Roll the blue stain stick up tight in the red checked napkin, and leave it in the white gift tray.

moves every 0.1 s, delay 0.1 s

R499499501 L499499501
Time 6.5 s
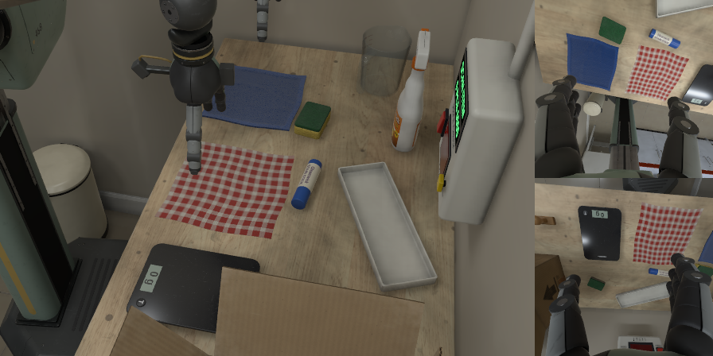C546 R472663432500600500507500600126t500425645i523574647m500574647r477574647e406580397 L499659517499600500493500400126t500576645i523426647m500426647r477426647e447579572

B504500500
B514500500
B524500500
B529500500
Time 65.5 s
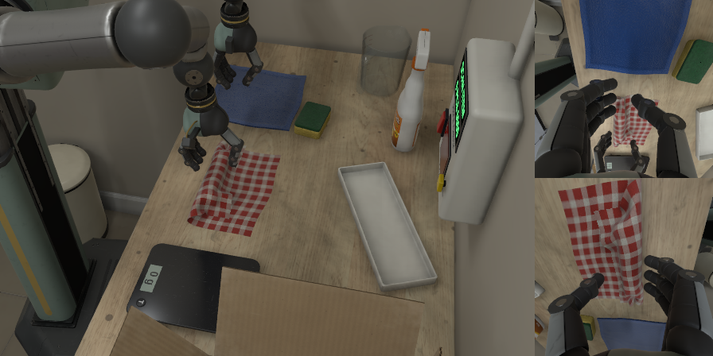C546 R471723479508600498403508525059t500462645i523537646m500537647r477538646e460609421 L483707528500600500597500475021t500520645i523482647m500482646r477482646e471606595

hold
hold
hold
R498515500499500499500t500502500i500498500m500498500r500499500
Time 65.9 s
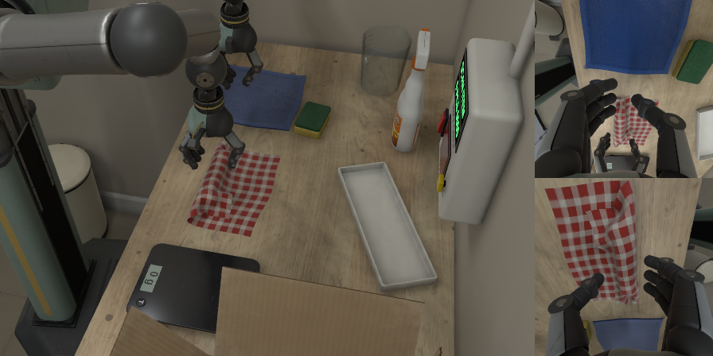C546 R471723479500600501403500525059t500461645i523537646m500537647r477537646e459610418 L483707528500600500597500475021t500520645i523482647m500482646r477482646e471606595

R497529499499500498500t500505500i500495500m500495500r500495500
R498528499499500497500t500509500i500492500m500491500r500492500
R498519498t500511500i500489500m500489500r500489500
R498511499t500512500i500488500m500488500r500488500
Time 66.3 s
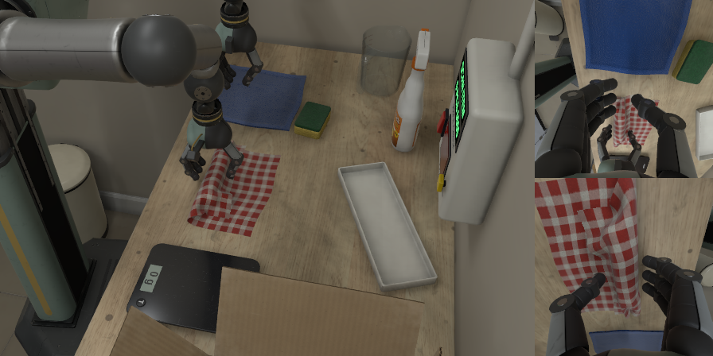C546 R470733479502600499403502525051t500465645i523533646m500533647r477534646e462616420 L483707528500600500597500475021t500520645i523482647m500482646r477482646e471606595

R498507500t500504500i500498500m500498500r500498500
R499503500t500513497i500494499m500493499r500494499
R499501500t500501500i500499500m500498500r500499500
Rt500502500i500499500m500499500r500499500
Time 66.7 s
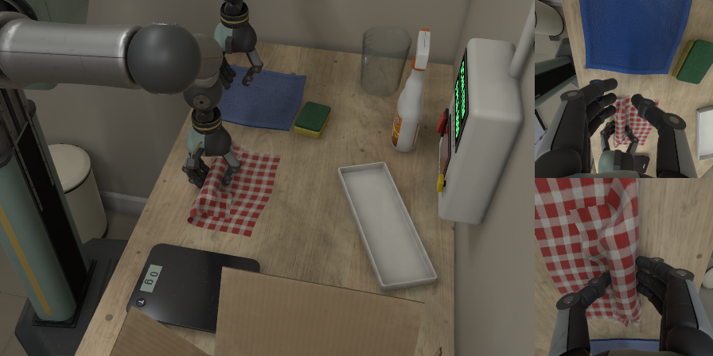C546 R470736479503600499403503525034t500474645i523525646m500525647r477526646e463619421 L483707528500600500597500475021t500520645i523482647m500482646r477482646e471606595

Rt500513496i500493499m500492498r500493499
Rt500524491i500487497m500486496r500487497
Rt500530486i500484495m500483494r500484495
Rt500527489i500485496m500484496r500485496
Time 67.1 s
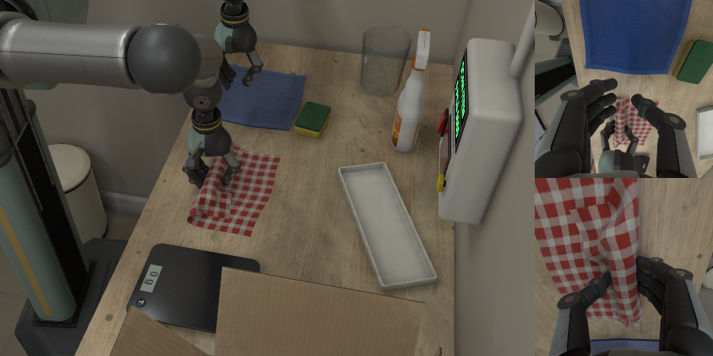C546 R470736479503600499403503525032t500475645i523524647m500525647r477525646e463619421 L483707528500600500597500475021t500520645i523482647m500482646r477482646e471606595

R500499500500500501500t500526489m500484495
R501496500502500508500i500486496
R502492499504500515500
R503489499505500518500t500525490r500486496e497497494
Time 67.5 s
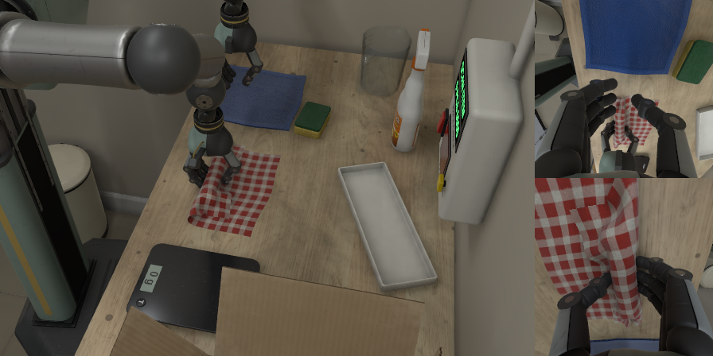C546 R470736479498600500403498525032t500476644i523524647m500525647r477525647e463619420 L483707528500600500597500475021t500520645i523482647m500482646r477482646e471606595

R503488499505500518500m500485496
R504489499505500518500
R504492499504500517500
R506498499503500512500
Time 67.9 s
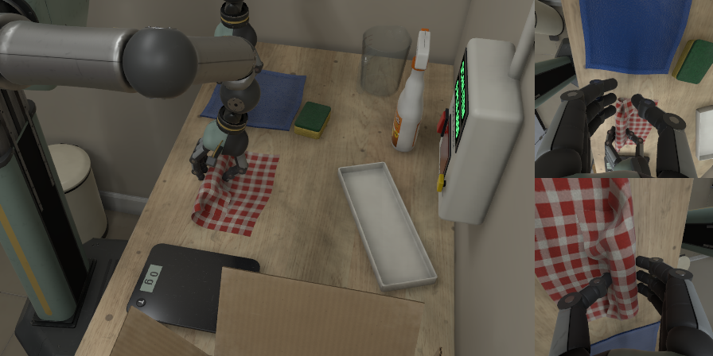C546 R472731478471595508408470523032t500476644i523524647m500525647r477525647e462619419 L483707528500600500597500475021t500520645i523482647m500482646r477482646e471606595

R507505499501500506500t500524490
R508508497
R508507497
R506505498
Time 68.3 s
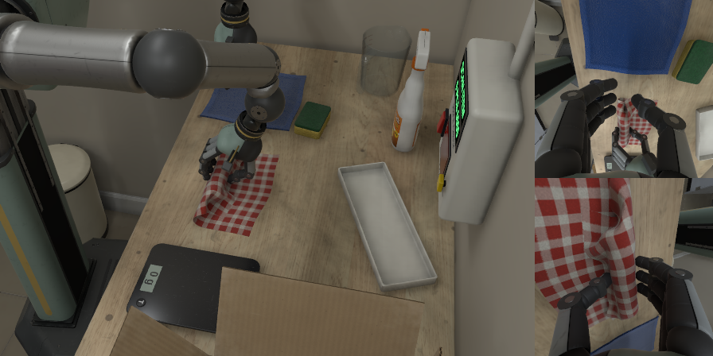C546 R475733478459591510412458522032t500476644i523524647m500525647r477525647e464622422 L483707528500600500597500475021t500520645i523482647m500482646r477482646e471606595

R503504499
R497503501
R491501502500500499500
R487499503
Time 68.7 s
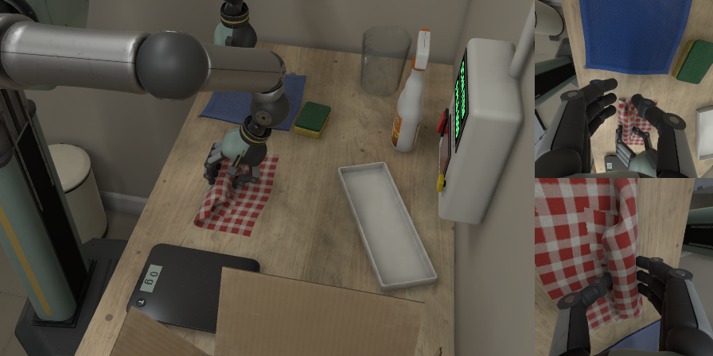C546 R477735477460591510412458522032t500476644i523524647m500525647r477525647e465623423 L483707528500600500597500475021t500520645i523482647m500482646r477482646e471606595

R487499503
R487499503
R487499503
R488499503
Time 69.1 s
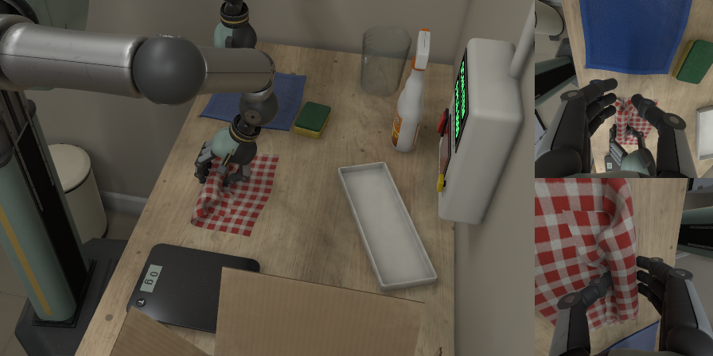C546 R471735478460591510412459522032t500476644i523524647m500525647r477525647e464624421 L483707528500600500597500475021t500520645i523482647m500482646r477482646e471606595

R488500503500500499500
R489501503498500494500
R491501502497500488500
R494501501497500486500e498492499
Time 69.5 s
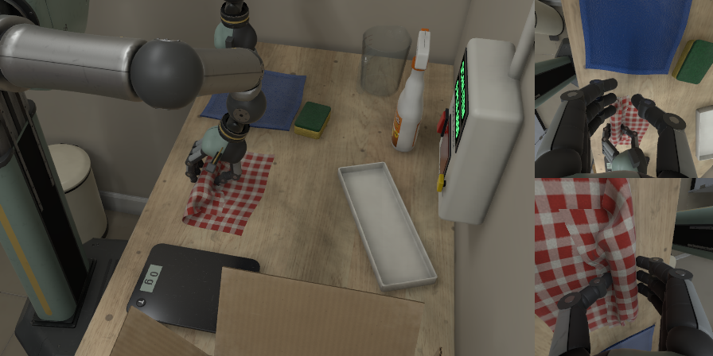C546 R467735480464593509410463523032t500476644i523524647m500525647r477525647e463624419 L483707528500600500597500475021t500520645i523482647m500482646r477482646e471606595

R496501501497500488500
R497501501498500493500
hold
R500499500
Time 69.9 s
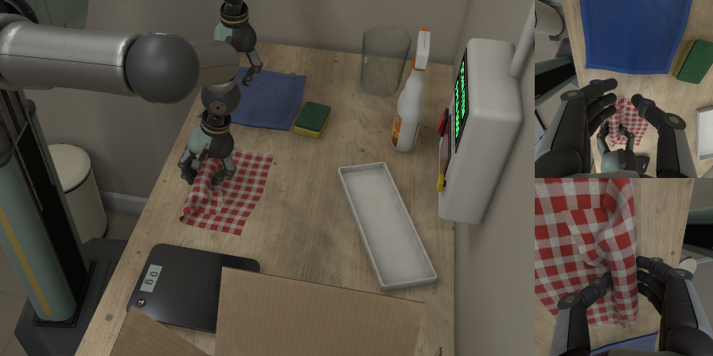C546 R465736480480598505405480524032t500476644i523524647m500525647r477525647e462621419 L483707528500600500597500475021t500520645i523482647m500482646r477482646e471606595

hold
hold
R500496499502500506500
R503493499503500513500
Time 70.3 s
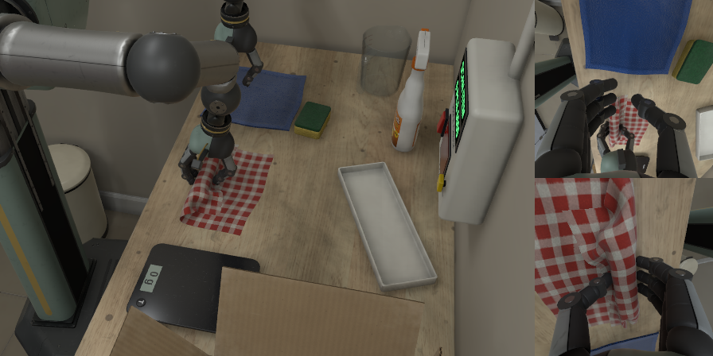C546 R466736480480598505405480524032t500476644i523524647m500525647r477525647e462621419 L483707528500600500597500475021t500520645i523482647m500482646r477482646e471606595

R505490499504500516500
R505489499505500517500
R505489498505500518500
R504491498504500516500
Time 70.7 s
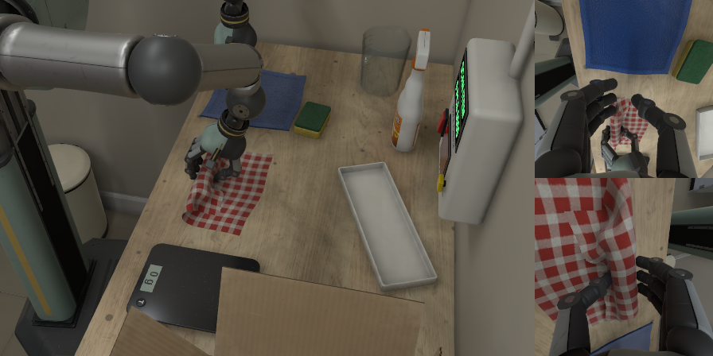C546 R467732480459591511412458522032t500476644i523524647m500525647r477525647e463622419 L483707528500600500597500475021t500520645i523482647m500482646r477482646e471606595

R502494499502500510500
R500497500
hold
hold
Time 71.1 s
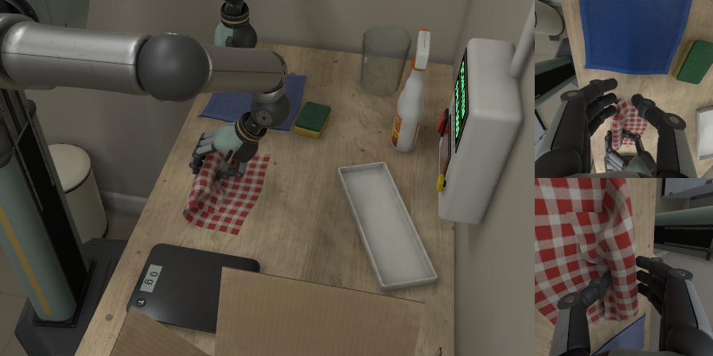C546 R469730479445582514420443520032t500476644i523524647m500525647r477525647e465624423 L483707528500600500597500475021t500520645i523482647m500482646r477482646e471606595

R503496499
R508493498
R511494497
R511496497
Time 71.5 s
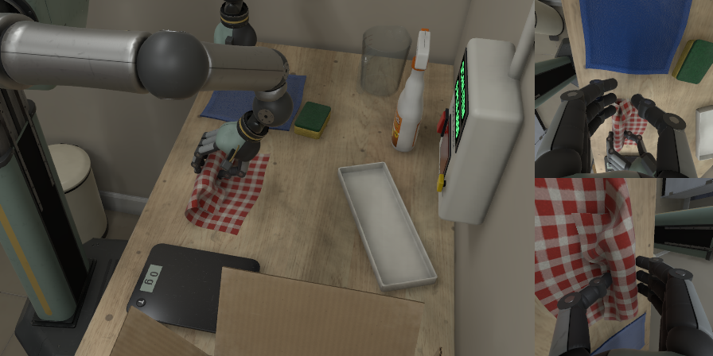C546 R470729479445582514420443521032t500476644i523524647m500525647r477525647e465623424 L483707528500600500597500475021t500520645i523482647m500482646r477482646e471606595

R509499498
R506501498
hold
R500499499
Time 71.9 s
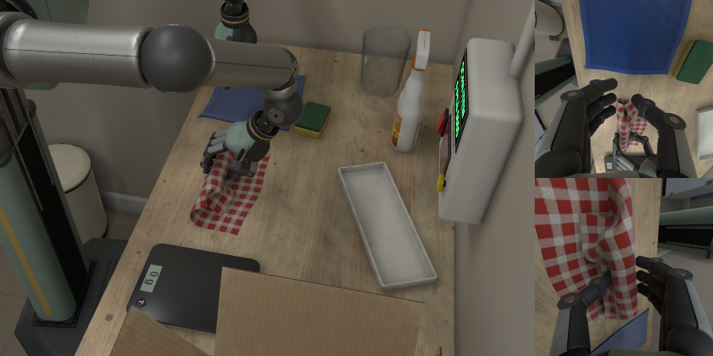C546 R475728478445582514420443520032t500476644i523524647m500525647r477525647e466623426 L483707528500600500597500475021t500520645i523482647m500482646r477482646e471606595

R499499500
hold
hold
R493502502500500497500
R487505503499500494500
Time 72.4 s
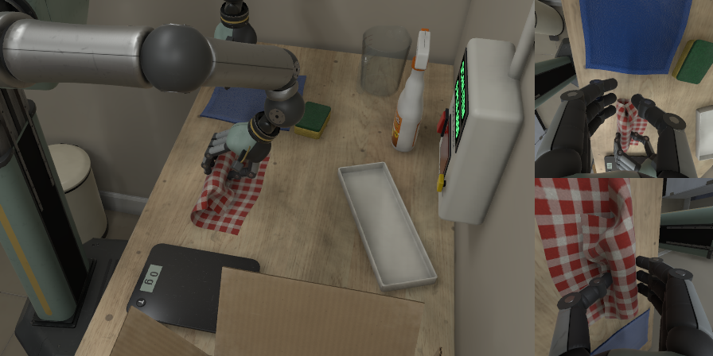C546 R475728477445582514420443520032t500476644i523524647m500525647r477525647e466623427 L483707528500600500597500475021t500520645i523482647m500482646r477482646e471606595

R483507503498500492500
R482508504497500490500
R482509504497500488500e496498492
R483508505497500488500
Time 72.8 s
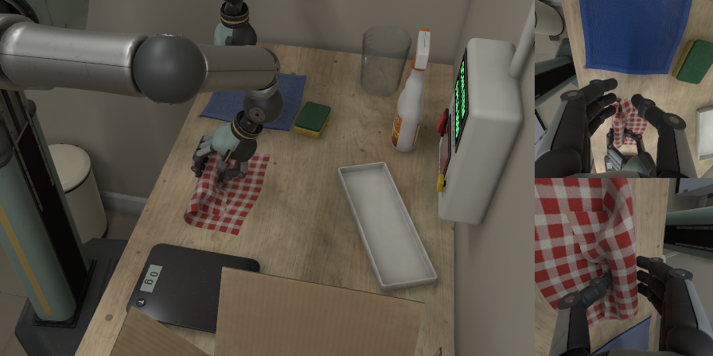C546 R469732479455589511414454522032t500476644i523524647m500525647r477525647e464623421 L483707528500600500597500475021t500520645i523482647m500482646r477482646e471606595

R486507504497500488500
R488506503497500488500
R492504502498500489500
R495502501498500491500
